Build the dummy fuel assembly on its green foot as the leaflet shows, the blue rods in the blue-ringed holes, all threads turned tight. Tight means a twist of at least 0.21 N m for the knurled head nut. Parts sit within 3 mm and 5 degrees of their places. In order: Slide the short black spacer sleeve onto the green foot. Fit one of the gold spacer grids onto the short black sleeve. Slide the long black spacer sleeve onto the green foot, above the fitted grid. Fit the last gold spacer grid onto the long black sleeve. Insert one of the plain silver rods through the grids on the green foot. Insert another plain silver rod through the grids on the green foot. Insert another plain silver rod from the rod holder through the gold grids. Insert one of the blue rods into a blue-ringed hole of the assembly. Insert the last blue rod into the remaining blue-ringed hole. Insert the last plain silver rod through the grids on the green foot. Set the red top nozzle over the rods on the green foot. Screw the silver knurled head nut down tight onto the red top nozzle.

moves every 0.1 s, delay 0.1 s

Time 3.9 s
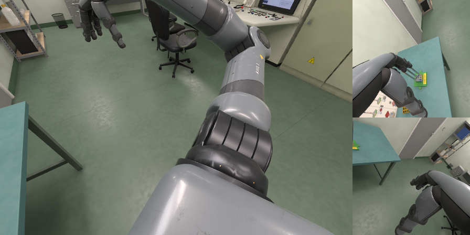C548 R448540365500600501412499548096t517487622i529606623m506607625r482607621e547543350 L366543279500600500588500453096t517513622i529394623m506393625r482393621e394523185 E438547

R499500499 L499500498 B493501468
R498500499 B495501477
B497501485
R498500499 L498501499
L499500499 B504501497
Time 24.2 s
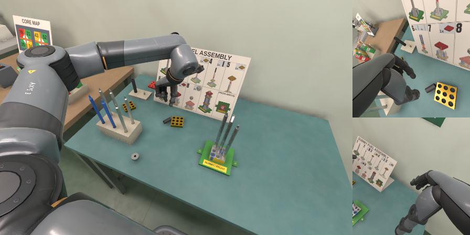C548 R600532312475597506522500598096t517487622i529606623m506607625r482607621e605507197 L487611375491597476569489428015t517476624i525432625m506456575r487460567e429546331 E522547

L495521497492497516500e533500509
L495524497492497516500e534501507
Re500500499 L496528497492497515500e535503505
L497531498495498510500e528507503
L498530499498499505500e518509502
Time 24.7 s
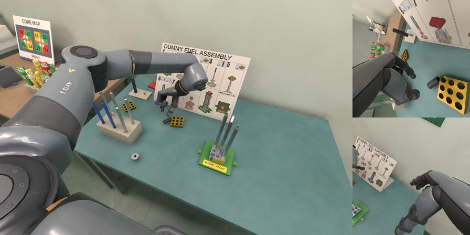C548 R600532312475597506522500598096t517487622i529606623m506607625r482607621e605507197 L484624373467587462574499433015t517476624i525432625m506456575r487460567e446548335 E522547

L499519499e507508500
hold
L500500500
hold
L500501500
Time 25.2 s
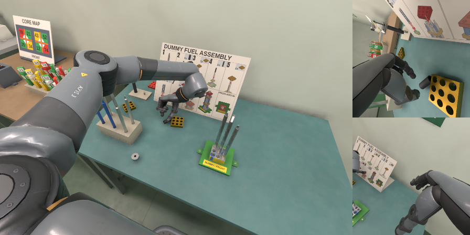C548 R600532312475597506522500598096t517487622i529606623m506607625r482607621e605507197 L484629373466586462574499433015t517476624i525432625m506456575r487460567e449550335 E522547

L500508500
L500515500
L501514500
L501510500
L500505500
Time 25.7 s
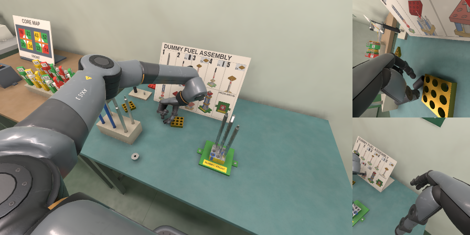C548 R600532312475597506522500598096t517487622i529606623m506607625r482607621e605507197 L484634373466586462574499433015t517476624i525432625m506456575r487460567e450552334 E522547

hold
hold
Lt500495500i499505500
hold
Lt500495500i499505500
Lt500496500i499506500
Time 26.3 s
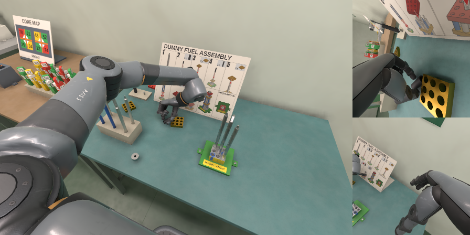C548 R600532312475597506522500598096t517487622i529606623m506607625r482607621e605507197 L484635373466586462574499433009t517472624i525436625m506456575r487460567e450553335 E522547

Lt500496500
Lt500496500i499506500
Lt500499500i500502499
Lt501494498i499508497m500500499r500500499
Lt502488496i499513495m500500497r500500497
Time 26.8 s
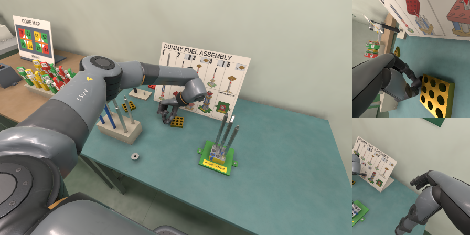C548 R600532312475597506522500598096t517487622i529606623m506607625r482607621e605507197 L484635373466586462574499433004t516469624i525440626m506456575r487460567e450553335 E522547

Lt502484495i499515494
L500498500m500500497r500500497
L500494500i499515494m500500497r500500497
L500490500m500500497r500500497
L500487500t504488496i499512495m500500497r500500497
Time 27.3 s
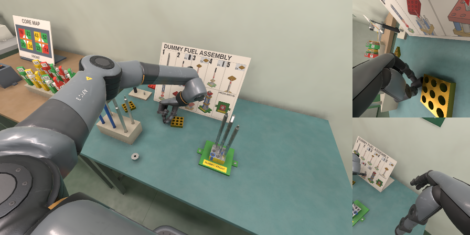C548 R600532312475597506522500598096t517487622i529606623m506607625r482607621e605507197 L484634373466586462574499433001t515467623i524442625m506456570r487460562e450552335 E522547

L500484500t503492498i499508498m500500497r500500497
L500480500t504494498i500506498m500500497
L500475500m500500497r500499498e500479500
L500469500e501471499
L500473500t501493499r500499499e502476499
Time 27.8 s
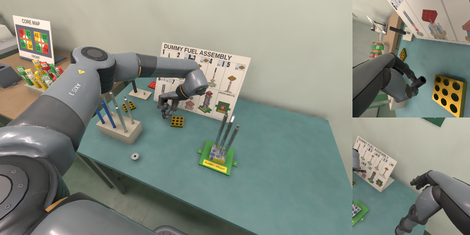C548 R600532312475597506522500598096t517487622i529606623m506607625r482607621e605507197 L484623373467586462574499433003t517468623i525441625m506456565r487459558e449542334 E522547

L500486499499500500500
hold
hold
hold
L500500500
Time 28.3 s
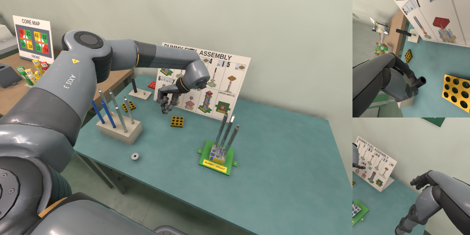C548 R600532312475597506522500598096t517487622i529606623m506607625r482607621e605507197 L484618373467586461574499433003t516468624i525442625m506456565r487459558e448539334 E522547

L504495497500502497500
L510488491500506490500
L514482486499509485500
L514480484499509483500t502492498i499507498r500499499
L515480484499509483500t502490497i499509497m500499499
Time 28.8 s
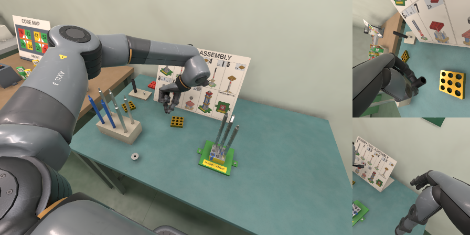C548 R600532312475597506522500598096t517487622i529606623m506607625r482607621e605507197 L488614370475589463568489428003t516468624i525442625m506456565r487458558e442536333 E522547

L516481485499509483500t503489496i499510496
L516481486499509484500t503487496i499512495
L515481485499509484500i499513495
L515481485499510483500t503486496i499513495
L515481485499510483500i499514495
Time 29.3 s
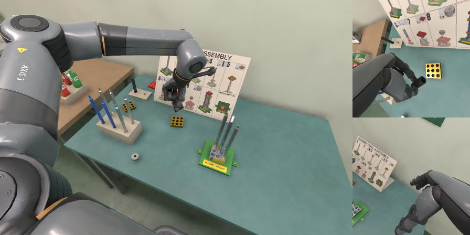C548 R600532312475597506522500598096t517487622i529606623m506607625r482607621e605507197 L498602361499593464546469417002t516467623i524442625m506455564r486458557e426530328 E522547

L515481486499509483500t504485495
L516482486498509483500i499515494
L516482485498509483500
L515482485499509483500
L515482486499509484500
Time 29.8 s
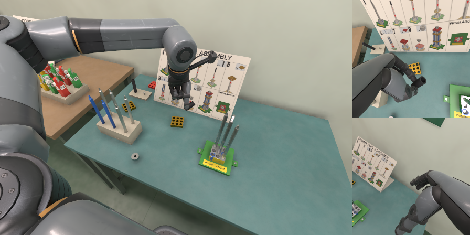C548 R600532312475597506522500598096t517487622i529606623m506607625r482607621e605507197 L508592353521589460519457412000t518461621i524449622m506455564r486458557e416530323 E522547

L515482486499509484500t500493498m500500499
L516482486499510483500t499506503i501494503m500501511r500502510
L516482486499510483500t499505502i500495502
L516483485499509483500t501498499i500502499m500501507r500501506
L516483485498509483500t500499500i500499500m500500503r500500502
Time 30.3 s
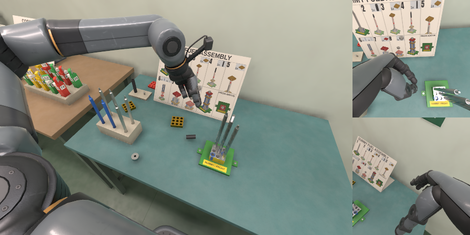C548 R600532312475597506522500598096t517487622i529606623m506607625r482607621e605507197 L517582345540579454489454412000t517464623i524446624m506456573r487460565e409532319 E522547

L516483486498509483500t501494499i500504499m500500499r500500499e491503494
L516484486499509483500t501490497i499508497m500500497r500500497
L517486485499509483500t501488496i499511495
L517487485499510483500t499504502i500495502m500500502r500500502
L516490487499509485500t500505502
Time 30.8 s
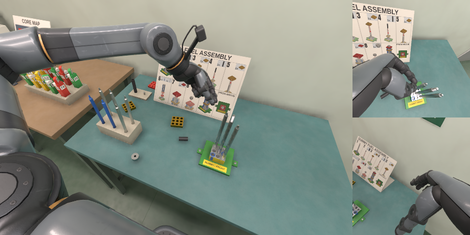C548 R600532312475597506522500598096t517487622i529606623m506607625r482607621e605507197 L526573337553564444461461417000t516459622i524449623m506456571r487459563e405535317 E522547

L509495493
hold
hold
hold
L493513503504496505500t500505500i500495500
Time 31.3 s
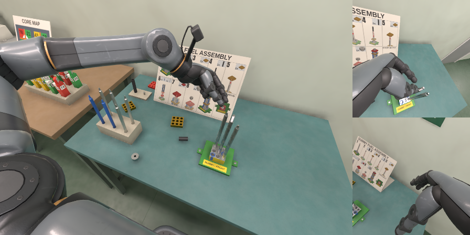C548 R600532312475597506522500598096t517487622i529606623m506607625r482607621e605507197 L530571334556558441452464420000t517463624i524444625m506456575r487460566e405537318 E522547

L486526506507491511500t500511500i501489500
L483531506508489513500t500514500i501486500
L482532506509489513500
L482532507509489513500
L483531507509489513500
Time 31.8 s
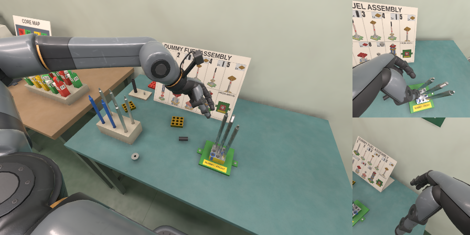C548 R600532312475597506522500598096t517487622i529606623m506607625r482607621e605507197 L522585337552575458472468409017t517477624i526430625m506456575r487460566e404534315 E522547

L484532507508489514500
L484532507508489514500
L484532507509489513500
L484532507509489513500
L484532507509490513500e517505513
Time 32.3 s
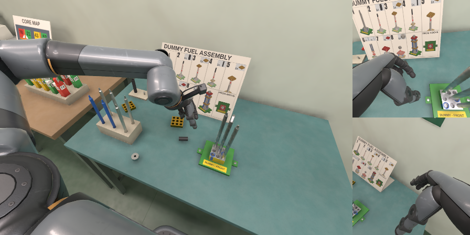C548 R600532312475597506522500598096t517487622i529606623m506607625r482607621e605507197 L512603342538590480498480402019t517478624i526429625m506456575r487460566e407534318 E522547

L484532507509490513500e519506514
L486534506508490513500
L488537505507490512500
L493537504505494508500
L498532502
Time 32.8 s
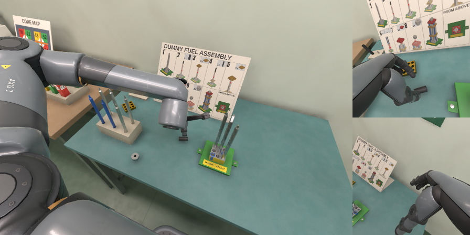C548 R600532312475597506522500598096t517487622i529606623m506607625r482607621e605507197 L504624347518598500519496402019t517478624i526429625m506456575r487460566e418541327 E522547

L500520499501499501500
hold
hold
hold
L501510501
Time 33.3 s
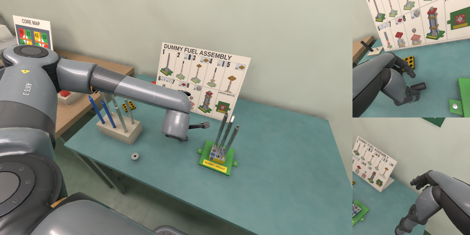C548 R600532312475597506522500598096t517487622i529606623m506607625r482607621e605507197 L504629346517599501520497402019t517478624i526429625m506456575r487460566e420544328 E522547

L502519501499500500500
L502519500
L501512500
L501506499
hold
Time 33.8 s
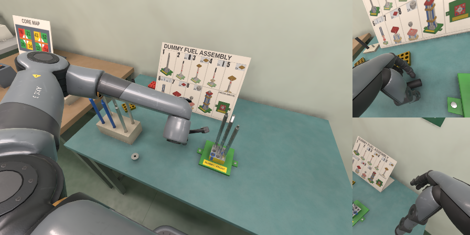C548 R600532312475597506522500598096t517487622i529606623m506607625r482607621e605507197 L505636346517599500520497402019t517478624i526429625m506456575r487460566e423548329 E522547

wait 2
Lt500496500i500503500
Lt500491500i499508500
Lt500487500i499512500
Lt501498500i500503500
Lt501493498i500507498m500500499r500500499
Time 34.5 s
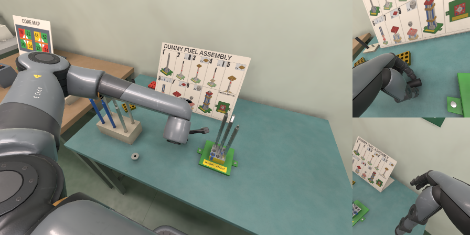C548 R600532312475597506522500598096t517487622i529606623m506607625r482607621e605507197 L505636347517599500520497402005t517469624i525437625m506456575r487460566e423548329 E522547

Lt501488496i499512495m500500497r500500497
L499499501t501483495i499516494
L493494503500499500500i499514495m500500497r500500497
L485489506500498500500t503486496m500500497r500500497
L476492509500497500500t504488497i499511497m500500497
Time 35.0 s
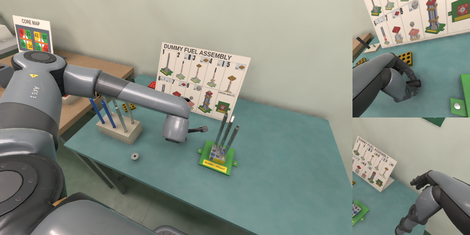C548 R600532312475597506522500598096t517487622i529606623m506607625r482607621e605507197 L503635347517599500521497402002t515467623i525440624m506456571r487459563e421547328 E522547

L469497512500496500500t504493498i499506498m500500497r500500497
L466500514500496500500t504495499i499505499m500500497
L466500514500496500500m500500497r500499497
L467501514500496500500m500500497
L470502512500496500500m500499498
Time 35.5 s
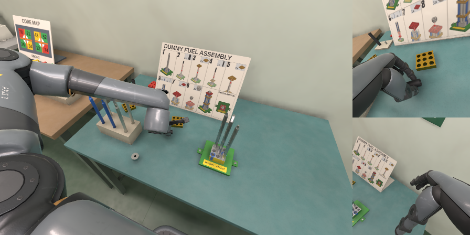C548 R600532312475597506522500598096t517487622i529606623m506607625r482607621e605507197 L486634354517598502528497404003t517468623i525439625m506456566r487459559e409542321 E522547

L481506508
L492509503500499500500
L498506501
hold
L500500500
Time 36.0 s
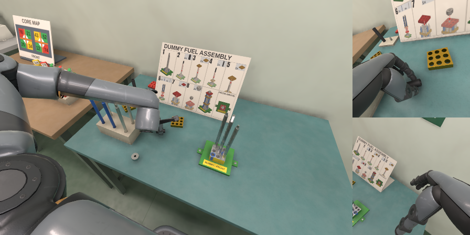C548 R600532312475597506522500598096t517487622i529606623m506607625r482607621e605507197 L479636357517598502531497405004t517468623i525439625m506455565r487458558e404541317 E522547

hold
Lt501495499i500505499r500499499
L500500500500501500500t500498500i500502500r500499500
L501500500500502500500t500501500i500499500r500501500
L500499500500502500500t500501500i500498500r500501501
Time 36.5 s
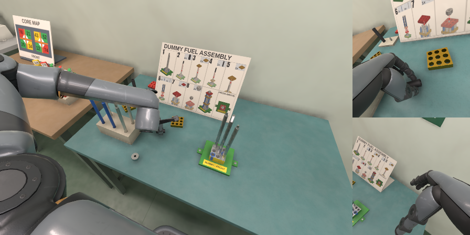C548 R600532312475597506522500598096t517487622i529606623m506607625r482607621e605507197 L479636357517598502530497405005t517469624i525439625m506455565r487458558e404541317 E522547

L500499500500501501500t500502500i500498500
L502498500500500508500t500502500i500498500e513498510
L504498500499500516500t500506500i500495500m500500502r500500501
L505498500499500520500t500506500i500494500m500501505r500501504
L504499500498500520500m500500506r500501506
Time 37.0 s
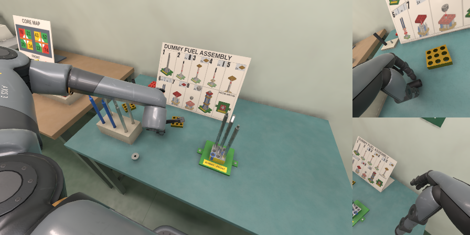C548 R600532312475597506522500598096t517487622i529606623m506607625r482607621e605507197 L480636357498600501529501404013t516474624i525433625m506456567r487459560e412542323 E522547

L503500500499500519500m500500506r500501506
L503500500499500519500m500500505r500500504
L504500500499500520500
L505501500499500520500m500500502r500500501
L505502500499500520500m500500501r500500501
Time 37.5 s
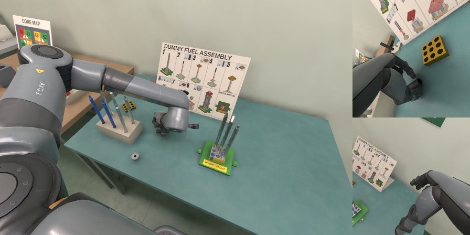C548 R600532312475597506522500598096t517487622i529606623m506607625r482607621e605507197 L480635357463593499527510404016t516476624i526431625m506456574r487460566e429545331 E522547

L503501500499500519500
L501501500499500511500
hold
L500500500
hold
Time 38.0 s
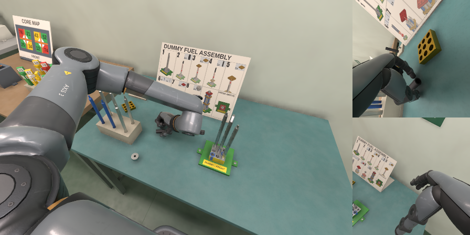C548 R600532312475597506522500598096t517487622i529606623m506607625r482607621e605507197 L481636357447585498525513404016t516476624i526431625m506456574r487460567e438548334 E522547

hold
L500501500
L499502499
hold
L499502500500500501500t501501500
L499502500
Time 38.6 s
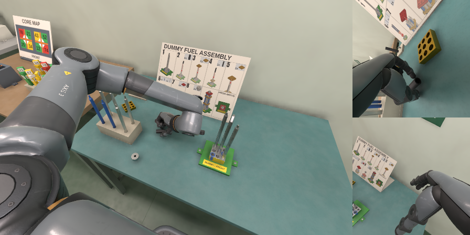C548 R600532312475597506522500598096t517487622i529606623m506607625r482607621e605507198 L481636357447585498525513404015t516476624i526431625m506456574r487460567e438548334 E522547

hold
Lt501498500i499504500
Lt501492501i499509500
Lt501499500i500503499
Lt501492499i499507498m500500499r500500499
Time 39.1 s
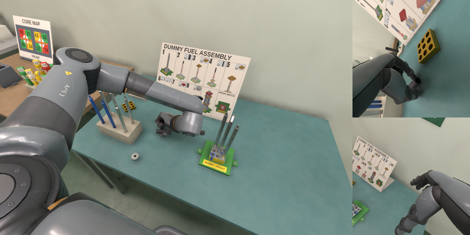C548 R600532312475597506522500598096t517487622i529606623m506607625r482607621e605507198 L481636357447585498525513404009t516472624i525436625m506456574r487460567e439548334 E522547

Lt502486496i499513495m500500497r500500497
Lt503482495i499516495
Lt502488497i499511497m500500497r500500497
Lt502488497i499513496m500500497r500500497
Lm500500497r500500497
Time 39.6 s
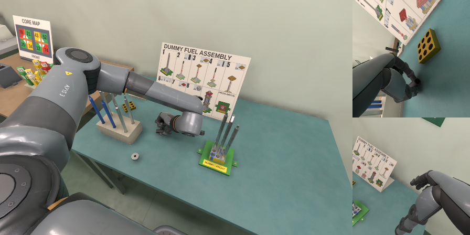C548 R600532312475597506522500598096t517487622i529606623m506607625r482607621e605507198 L480636357447585498525513404003t515467623i525440624m506456570r487460563e438548334 E522547

L499497500t503487496i499514495m500500497r500500497
L499493500m500500497r500500497
L500488500t504489497i499512496m500500497
L500484499t503494499i499507498m500500497r500499498
L500479500t503495499i499506498m500500497
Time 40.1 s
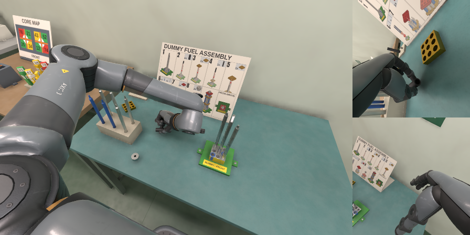C548 R600532312475597506522500598096t517487622i529606623m506607625r482607621e605507197 L480632357447585498525513404002t515467623i525440624m506456566r487460559e438546333 E522547

L500477500m500499498r500499499
L500485500r500499499
L500494500
hold
hold
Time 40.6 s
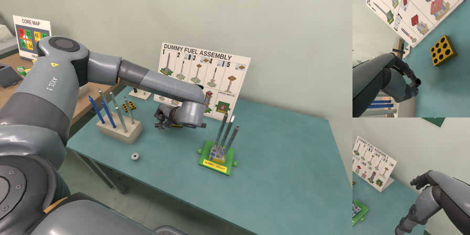C548 R600532312475597506522500598096t517487622i529606623m506607625r482607621e605507197 L480625357447585498525513404004t516468623i525440624m506455564r487458557e435542333 E522547

L507490496498503493500
L514479491495505486500
L517474489494506484500
L518474490495506484500t502492498i499508497r500499500
L518475491495506484500t502493499i499507498
